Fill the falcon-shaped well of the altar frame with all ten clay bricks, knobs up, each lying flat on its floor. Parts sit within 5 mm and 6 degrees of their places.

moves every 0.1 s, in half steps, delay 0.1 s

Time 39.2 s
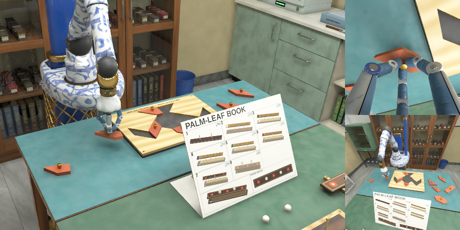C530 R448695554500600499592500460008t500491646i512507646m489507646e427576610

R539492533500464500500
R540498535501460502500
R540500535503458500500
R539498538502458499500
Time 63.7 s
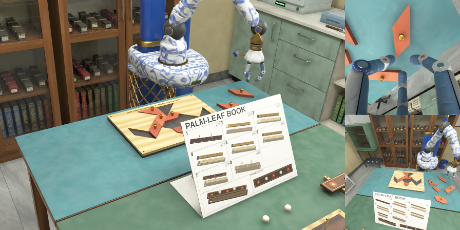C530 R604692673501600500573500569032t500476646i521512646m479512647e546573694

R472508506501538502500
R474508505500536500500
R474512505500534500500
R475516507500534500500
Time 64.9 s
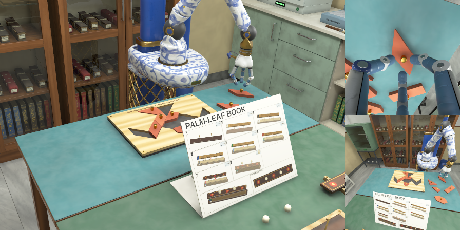C530 R593699676499600500597500526032t500476646i521512646m479512647e545572697

R509522495
R509530495t500504500i497498500m505497500
R506532498t500504500i496498500m505497500
R503528498t500504500m505498500
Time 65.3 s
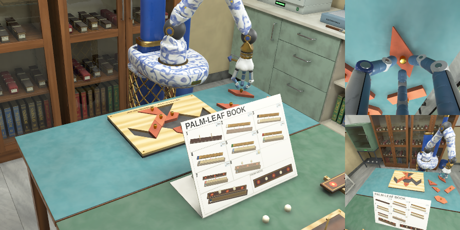C530 R595704675500600500597500526023t500480646i518510646m484509647e550575694

R502522499t500504500i496498500m505497500
R500514500t500504500i496498500m505497499
R498506501t500504500i496498500m505497499
Rt500504500i496498500m505497500
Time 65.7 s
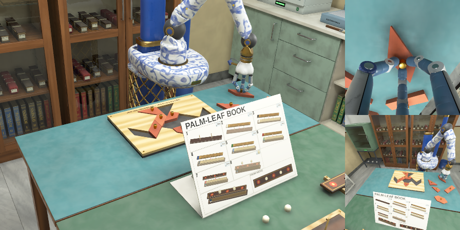C530 R595708675500600500597500525013t500485646i513508646m489506647e552577693

R500500500t500499500i496498500m500501500
Rt500503498i496497498m505497497
Rt500511495i487492492m514492491
Rt500515493i484490489m518490488
hold
Rt500513493i485491490
hold
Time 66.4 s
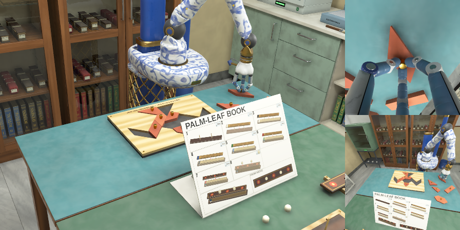C530 R595708675500600500597500526009t500487646i511507646m491506646e552577693

Rm516490490
R500490500
R500476500
R497460500
R496450498
R487448490t500514493i483489489m518489488
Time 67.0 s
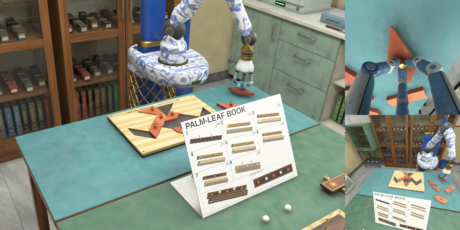C530 R595703675500600500597500526009t500487646i511507646m491506646e549575695

R476454478t500516491i480488486m520488485
R455468459t500518490i478487484m522487484
R437482442503502500500
R424492432
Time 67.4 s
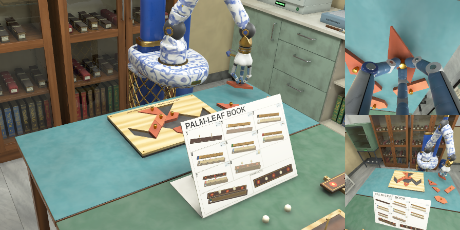C530 R590694670500600500597500526008t500487646i511507646m491505646e540570696

R419498429
R418500427
R417500425500502500500
R415498424
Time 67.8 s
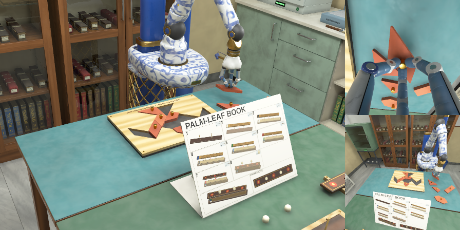C530 R574693656501600501597499525008t500487646i511507646m491505646e533569691

R417498425501502502500
R418500424501500502500
R418500424
R417500425500502500500
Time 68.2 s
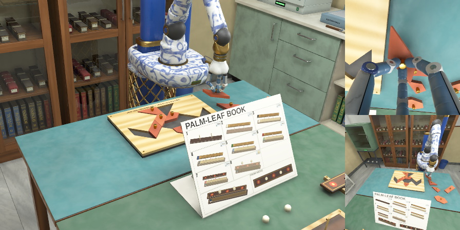C530 R557693640501600502597498524008t500487646i511507646m491505646e527569685

R417498425500502500500
R417498425501502502500
R417498425e482518461
R418500424
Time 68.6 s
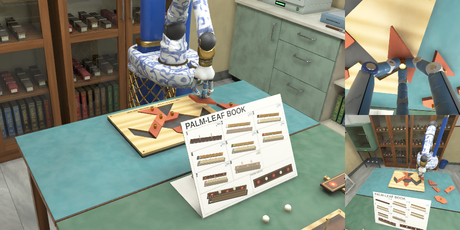C530 R537693622501600504597498523008t500487646i511507646m491505646e520573675

R419498426500500500500
R417498425500502500500
R417498425500502500500i479486485m521487484
R418500424500502500500
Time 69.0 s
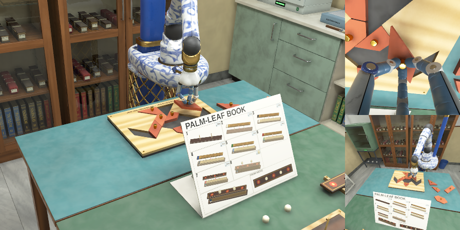C530 R519693607502600505597497522008t500487646i511507646m491505646e514578666

R418500424
R417498425500502500500
R417498425
R415500424
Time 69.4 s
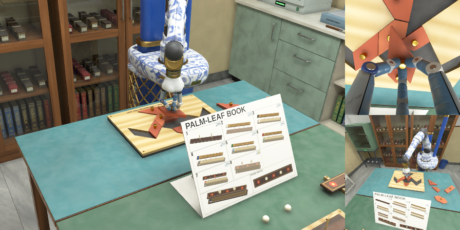C530 R502693591502600506598497521008t500487646i511507646m491505646e506587655

R417500423500500500500
R419504426501502502500
R424508432
R440514445
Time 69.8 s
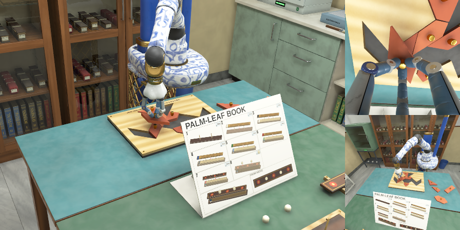C530 R487694577502600507598496521008t500487646i511507646m491505646e500598647

R456518460
R477520477
R491518489
R499514496
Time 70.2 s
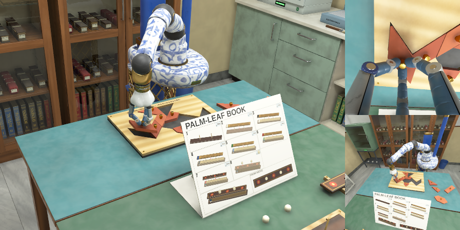C530 R477697569502600507598497521008t500487646i511507646m491505646e494610641

R500510500
hold
hold
hold
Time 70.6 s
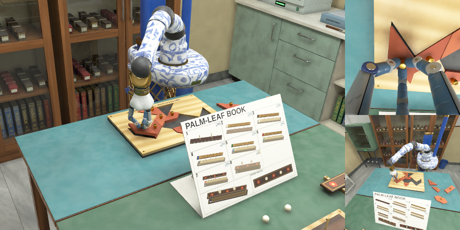C530 R477700568502600507598497521008t500487646i511507646m491505646e494611640

R500500500
R497504502501500502500m520487485
R495506504501500504500
R497504502
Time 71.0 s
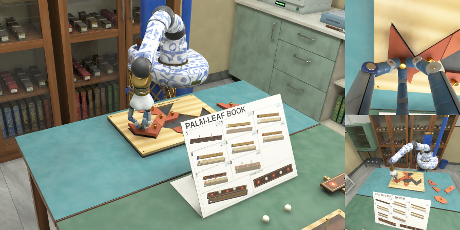C530 R476701569500600507598498520008t500487646i511507646m491505646e494611640

R498502501
R498504501
hold
R501504502
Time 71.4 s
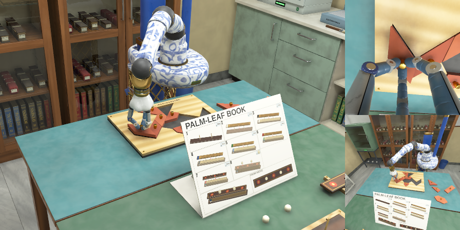C530 R476702569500600507598499520008t500487646i511507646m491505646e495611640

R501504502
R502504503
R501504502
R502504499
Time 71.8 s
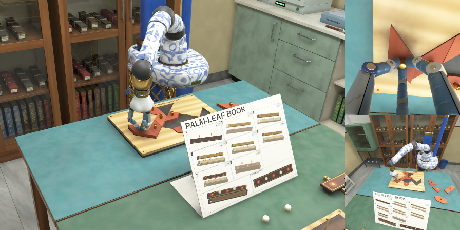C530 R476703569500600507598499520008t500487646i511507646m491505646e495611640

R499504496
hold
R498504501498500501500
R500508503494500502500
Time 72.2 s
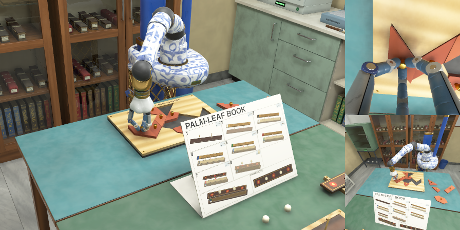C530 R476703569500600507598499521008t500487646i511507646m491505646e495612639

R501508504490500503500
R502506506490500503500
R501506504491500502500
hold
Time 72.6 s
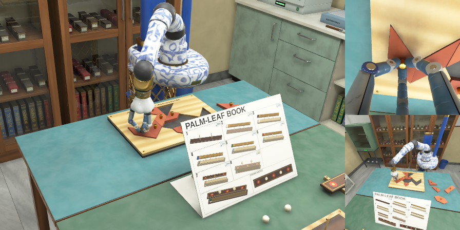C530 R476705570498600501598502520008t500487646i511507646m491505646e495608641

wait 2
Rt500514492i484489489m515490490
Rt500505498i494496497m505496497
Rt500499500i501500500m499500500
Rt500499500i501501500m499501500
Rt500498500i501501500m499501500
Rt500498500i502501500m498501500
Rt500494500i505503500m494503500
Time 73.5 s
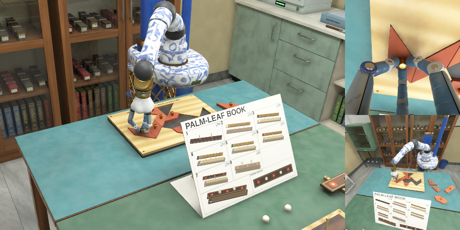C530 R476706570498600499598502520014t500484646i513508646m489507646e495607642

Rt500491500i508504500m491505500
Rt500493500i506503500
hold
hold
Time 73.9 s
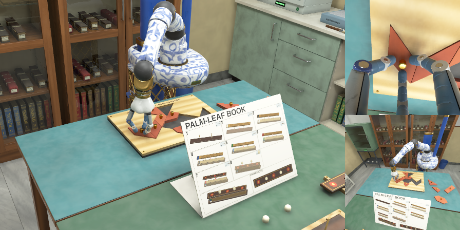C530 R476706570498600499598502520029t500476646i520512646m481511646e495607642

hold
Ri501500500m499501500
R500496500
R500490500
R500480500
R501470502
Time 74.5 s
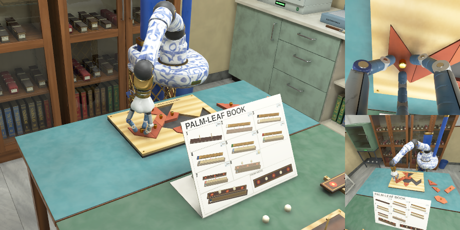C530 R476704570498600499598502520032t500476646i521512646m479512646e496606642

R507464502
R519464505500502500500e520478510
R543470510500504500500
R571480516500508500500
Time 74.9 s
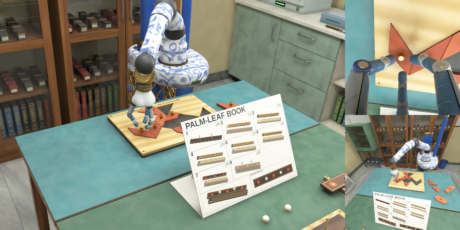C530 R478698570498600499598502520032t500476646i521512646m479512646e497603644

R590488521502510499500
R602496524502510499500
R608500525502510499500
R610500524502512499500
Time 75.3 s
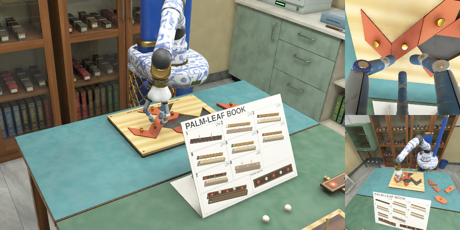C530 R498695575498600499599502513032t500476646i521512646m479512646e510595649

R610500524500512500500
R608500525500510500500
R608498525500510497500
R608500525500512497500
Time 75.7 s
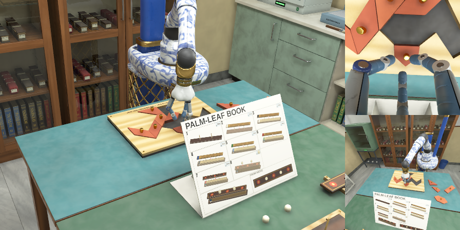C530 R518695579498600499600502506032t500476646i521512646m479512646e518592651

R610500524502512499500
R611500525502510499500
R608500525502510499500
R607500523500512500500e558506516
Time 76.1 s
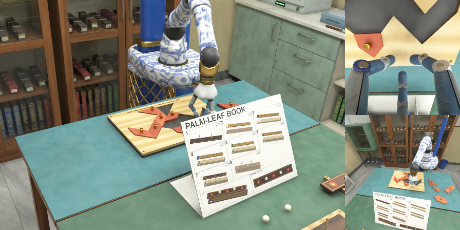C530 R541695584499600500600501498032t500476646i521512646m479512646e529591655

R610498524499512498500e558510516
R610500524499512498500e555514515
R608500525500510497500
R610498524502510499500
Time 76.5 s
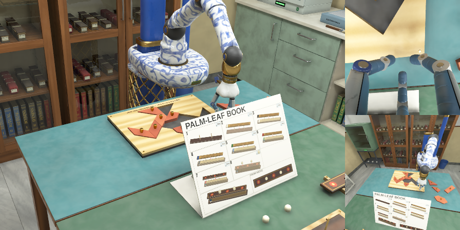C530 R564695589499600499599501489032t500476646i521512646m479512646e540593658

R610498524500512500500
R608500522499512498500
R607500523500510497500
R607500523500510497500
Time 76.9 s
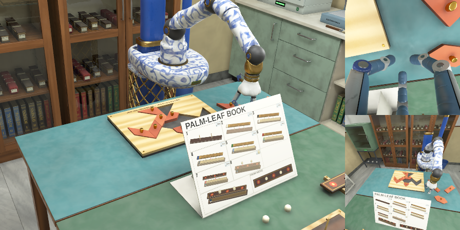C530 R587695594499600500598501481032t500476646i521512646m479512646e551599660

R607502523499512498500
R603506521499510498500
R585510518499508498500
R563512512499506498500
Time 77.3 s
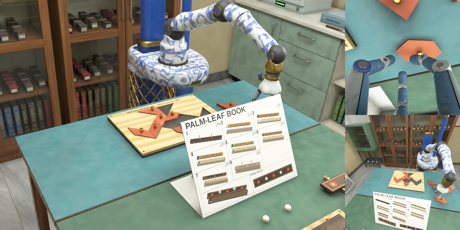C530 R609696599499600500596501474032t500476646i521512646m479512646e561609662

R536510507500504497500
R514506502
R503504500
hold
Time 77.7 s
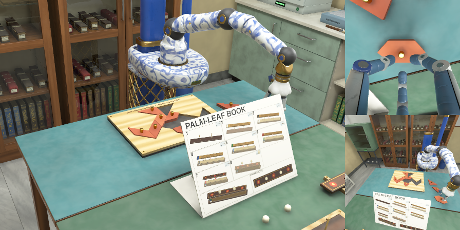C530 R617698601500600500596500470032t500476646i521512646m479512646e565616661

hold
hold
R497510500t500503500i498499500m502499500
R496522501t500505500i496498500m504498500
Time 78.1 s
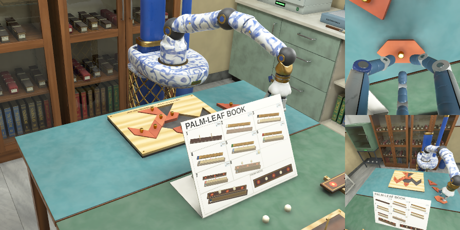C530 R617699601500600500596500471032t500476646i521512646m479512646e565616661

R496534501
R496536501t500505500i496498500m504498500
R496532501t500505500i496498500m504498500
R500524500t500505500i496498500m504498500
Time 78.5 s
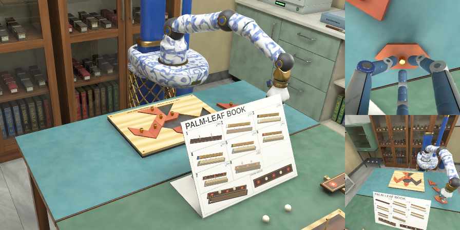C530 R617705601500600500596500470022t500482647i517510646m483510646e566617661

R500516500t500505500i496498500m504497500
R500508500t500505500i496498500m504497500
Rt500499500i496498500m504497500
Rt500499500i496498500m504498500
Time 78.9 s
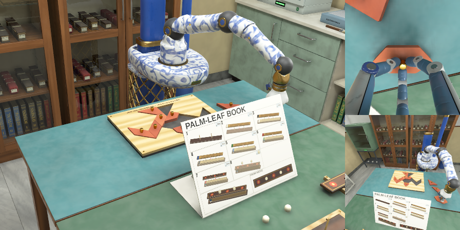C530 R617708601500600500596500470013t500486647i513507647m488507647e566619660

Rt500505498i496497498m504498498
Rt500513494i487492492m513493492
Rt500519490i479488485m521488485
Rt500520489i477487483m523487483
hold
Rt500518490
R500496500
R500488500
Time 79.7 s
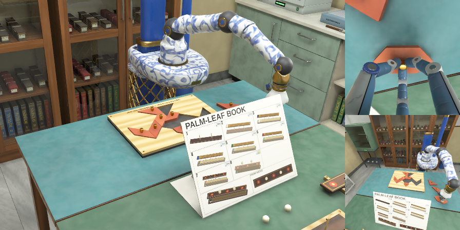C530 R617708601500600500596500470008t500489646i511507646m489506646e566619660

R500476500
R500460500
R496448501
R484446499
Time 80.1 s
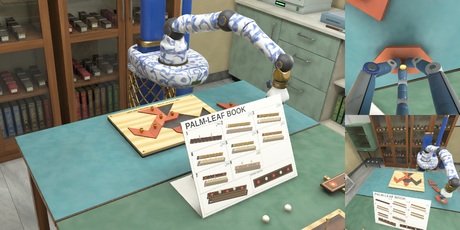C530 R617702601501600500596499471008t500489646i511507646m489506646e565615661

R468452497500498500500
R441466495498494501500
R418480493498492501500
R403490492500492500500e458440508
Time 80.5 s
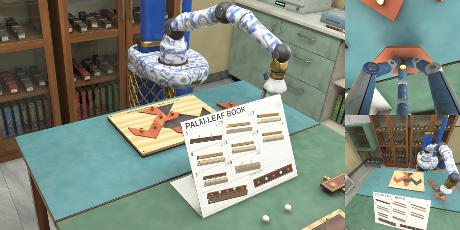C530 R610695600501600499596499472008t500489646i511507646m489506646e561607663

R395496493500492500500m522488485
R393498492500490500500
R393498492500490500500
R391498491500490500500
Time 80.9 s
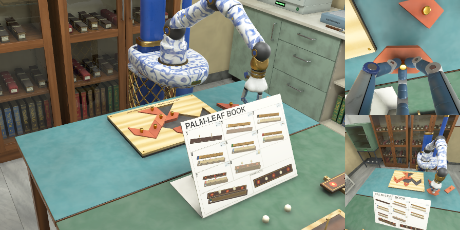C530 R589694599501600499598498478008t500489646i511507646m489506646e551595664

R393498489498490501500
R393498489498492501500
R394500491501492502500
R393500492500490500500
